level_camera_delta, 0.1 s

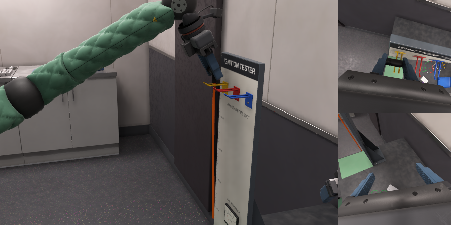R 337 315 546, 18 65 74, 97 -23 -4, 110. L 122 181 931, 46 88 14, 28 0 -96, 41. Camera 689, 0 30 95, 100 0 0

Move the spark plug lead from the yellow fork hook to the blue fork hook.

R500500500500500500500 L491489497500500500498
